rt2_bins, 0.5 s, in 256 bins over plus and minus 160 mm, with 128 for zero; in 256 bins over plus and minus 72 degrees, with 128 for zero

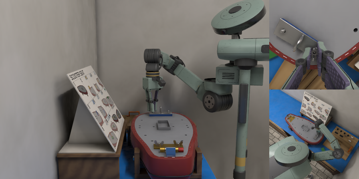R 501 185 158, 0 0 -100, 57 82 0, 11. Base. Camera 62 1453 451, 38 -91 -15, -92 -38 -2

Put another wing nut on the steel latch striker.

0 128 128 128 128 128 42 194 128 128 128
